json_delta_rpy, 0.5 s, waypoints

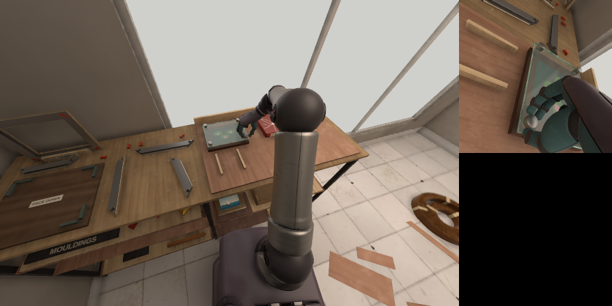R 583 36 69, 0 0 -100, 0 100 0, 19, tips 15 29 124, 24 63 126, 6 62 125, -10 40 66, -21 39 60. Base. Camera 20 150 610, 64 -3 -77, -5 -100 0

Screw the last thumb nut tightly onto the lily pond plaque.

{"arm": {"position": {"x": 0.2, "y": -0.4, "z": -1.3}, "rotation": {"roll": 0.2, "pitch": 0.3, "yaw": 0.6}, "grip": 0.00, "thumb": {"thumb_x": 2.1, "thumb_y": 20.2, "thumb_z": -6.3}, "index": {"index_x": -1.8, "index_y": -11.1, "index_z": -3.4}, "middle": {"middle_x": 0.0, "middle_y": -10.1, "middle_z": -3.8}, "ring": {"ring_x": 0.0, "ring_y": 0.0, "ring_z": -2.5}, "little": {"little_x": 0.5, "little_y": 0.5, "little_z": -2.5}}, "base": {"forward": 0.0, "left": -0.1, "turn_left": 0.0}}
